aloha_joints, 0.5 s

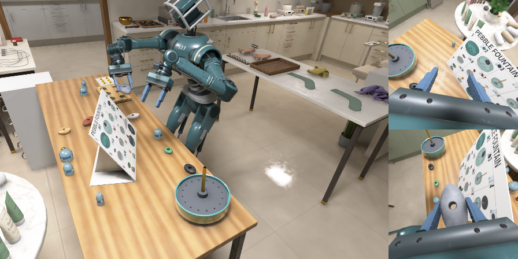R joints 93 5 -81 70 -76 60 -23, 518 159 273, 7 67 -74, 100 -9 0, 57. L joints 65 71 -37 109 -123 93 47, 511 443 321, 61 26 -74, 39 -92 0, 70. Torso joints 403. Base. Camera 913 1337 820, -49 -68 -55, -83 55 5
[1.128, 1.243, -0.643, 1.900, -2.144, 1.631, 0.818, 0.64, 1.616, 0.091, -1.406, 1.217, -1.323, 1.054, -0.400, 0.52, 0.403, 0.000, 0.000, 0.000]

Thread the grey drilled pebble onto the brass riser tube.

[1.127, 1.243, -0.643, 1.900, -2.144, 1.629, 0.817, 0.64, 1.616, 0.091, -1.406, 1.216, -1.322, 1.054, -0.400, 0.43, 0.403, 0.019, 0.040, 0.057]
